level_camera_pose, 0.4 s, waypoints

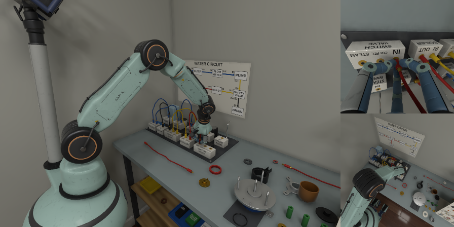R 141 520 864, -5 94 32, -27 -32 91, 7, tips 0 -11 145, 10 7 146, -9 5 145. Base. Camera 590, -2 38 93, 100 5 0
R535630466495594532473468591007t500500500i500500500m500500500 B500500500

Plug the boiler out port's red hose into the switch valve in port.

R535629466495595532473468591000t500498500i501501500m499501500
